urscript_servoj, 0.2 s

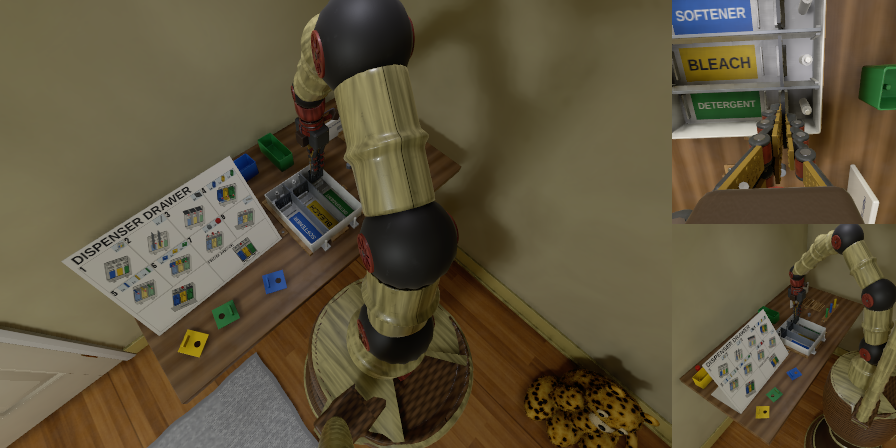R joints 24 15 29 93 0 43 -114, 541 -221 105, -1 1 -100, 100 1 -1, 3. Torso joints 203. Base. Camera 27 145 857, 36 -32 -87, -66 -75 0
servoj([0.4119, 0.2647, 0.5079, 1.6266, 0.0069, 0.7479, -1.9936])
rq_move(250)
set_torso([0.203])
set_base([0.000, 0.000, 0.0000])

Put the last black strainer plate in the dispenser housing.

servoj([0.4131, 0.2739, 0.5185, 1.6280, 0.0071, 0.7248, -1.9951])
rq_move(255)
